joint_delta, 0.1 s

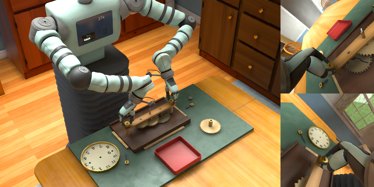R joints 81 17 -93 79 129 -132 -131, 415 -61 104, -1 0 -100, -17 -99 0, 11, tips 14 23 104, 13 55 105, 6 38 53. L joints 39 59 -62 124 45 -86 103, 414 198 104, -1 -1 -100, -100 0 1, 11, tips 16 -23 104, 12 -56 105, 5 -38 53. Torso joints 287. Base. Camera 1453 -682 1264, -64 43 -63, 58 81 -3

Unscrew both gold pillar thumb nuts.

R473520512597378461387489t499515496i503483494m500500501 L477403542484578220770489t501485495i503515495m500500500 B500500500
